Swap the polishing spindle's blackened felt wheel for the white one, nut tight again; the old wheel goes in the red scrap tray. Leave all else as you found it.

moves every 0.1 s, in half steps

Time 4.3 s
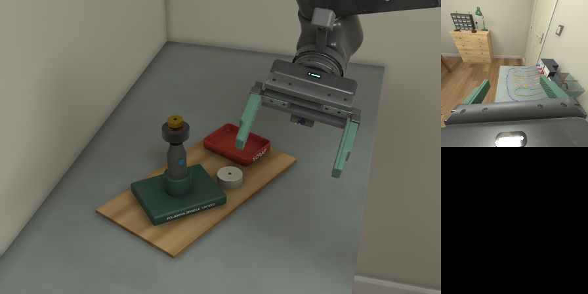C534 R520615422468533411405485529110e608544434

hold
R495506513506500499500
R485514536515500497500
R472522562524498494500
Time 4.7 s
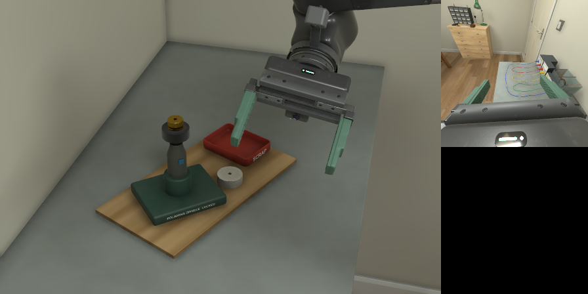C534 R518617427468540414405484527110e606545435

R462528580532498494500
R458534592536498493500
R459534594538496491500
R459534594538496491500
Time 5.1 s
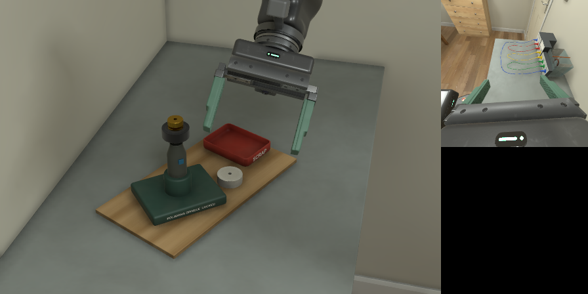C534 R509624446474562426403483520110e596547440

R459534594538496491460
R459532596536496491460
R459532596536496491460
R461532596538496491500
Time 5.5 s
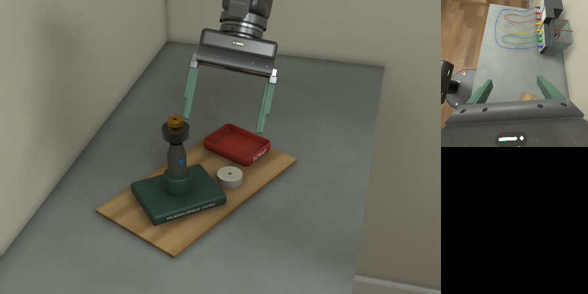C534 R500631467481581445402486513086e584551446

R461532596538496491460
R461530596538494491470
R461530596539494489500
R461528596537494489500
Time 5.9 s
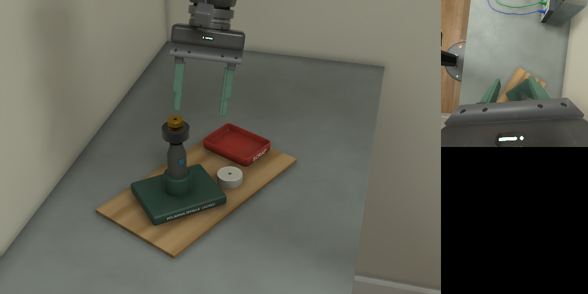C534 R491638488489594468401491506051e572558452

R461528596537494489500
R461532594537494489500
R464538589537494489500
R472542572530496492500
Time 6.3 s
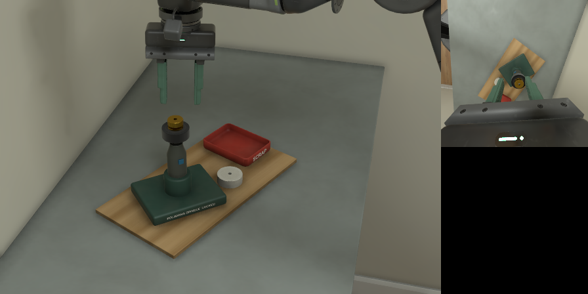C534 R483645508498600492400498500046e559567457

R480540549522498494500
R491526525513498496500
R498510508
hold
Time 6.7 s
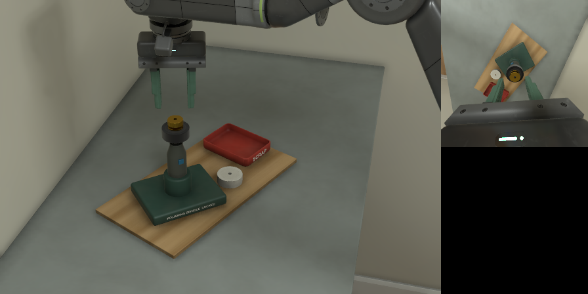C534 R481650513500600500400500499046e554571459

hold
hold
hold
hold
R503498496
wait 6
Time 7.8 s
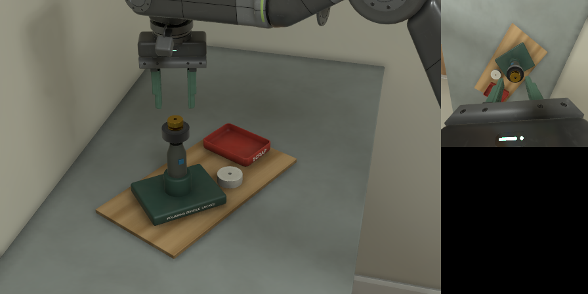C534 R481650512500600500400500499046e554571459

R499522504
R498546508
R501554506
R502542500
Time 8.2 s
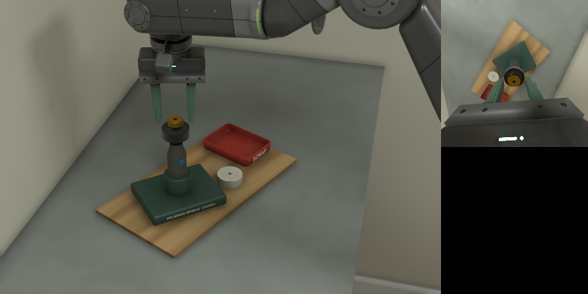C534 R481659514501600500400501499046e552573461

R502522498
R502506498
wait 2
R502498498500500500460
R502498498500500500460
R502498498500500500460
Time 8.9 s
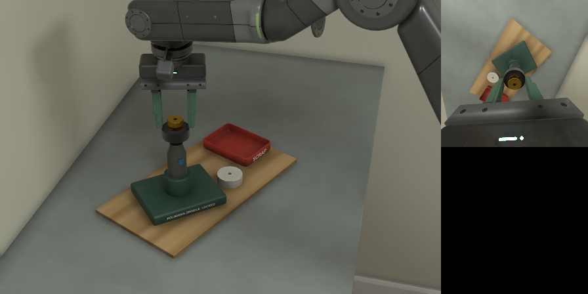C534 R481661514500600500400500499046e552574461

hold
hold
R500498498500500500471
hold
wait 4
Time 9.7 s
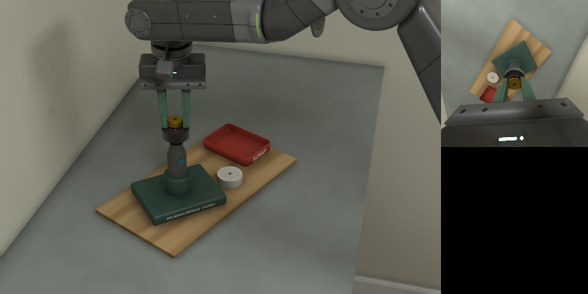C534 R481661514501600500400501499027e552574461

R502498498500450502500
R502498498500400502500
R502498498500378500500
R502498498500376500500
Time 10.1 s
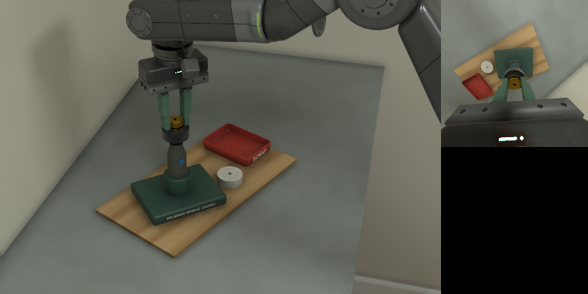C534 R481661514500600500416500445026e552574461

R500498498500376500500
R500498498500378500500
R500498498500378500500
R500498498500376500500
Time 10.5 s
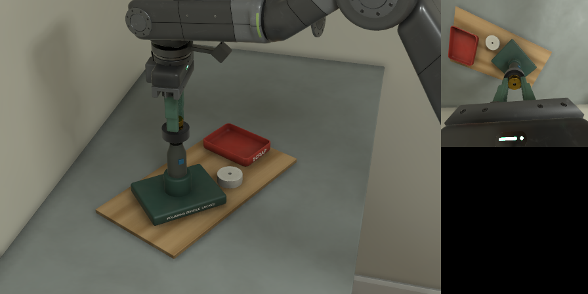C534 R481661514500600500480500402026e552574461

R500498498500376500500
R500498498500378500500
R500498498500378500500
R500498498500376500500
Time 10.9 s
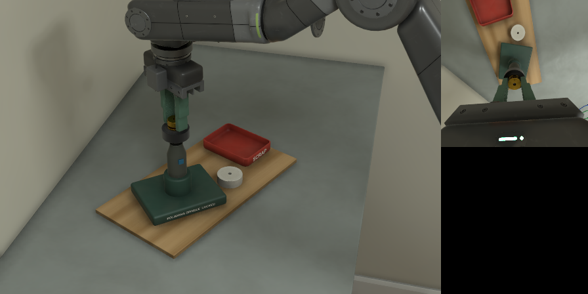C534 R481661514501600500572500431026e552574461

R502498498500376502500
R502498498500378502500
R502498498500378500500
R500498498500376500500
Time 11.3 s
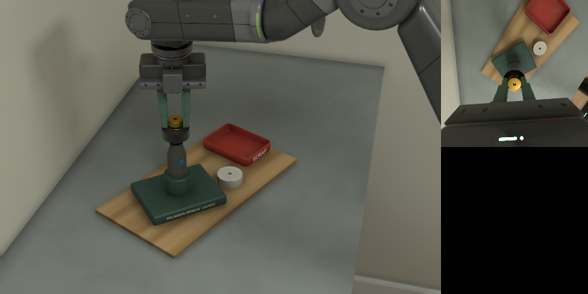C534 R481660514500600500599500514026e552574461

R500498498500376500500
R500498498500386500510
R502498498500426500509
R502498498500476500500
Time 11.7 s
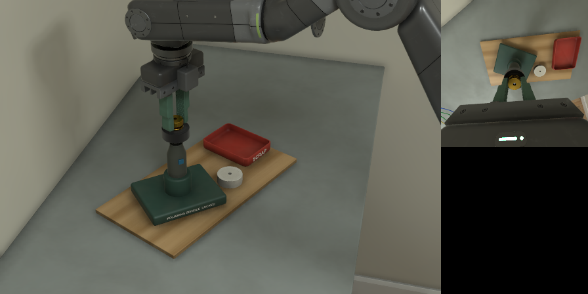C534 R481660514500600500562500578028e552574461

R502498498500542500500
R502498498500594500500
R502498498500618500500
R500498498500622500500
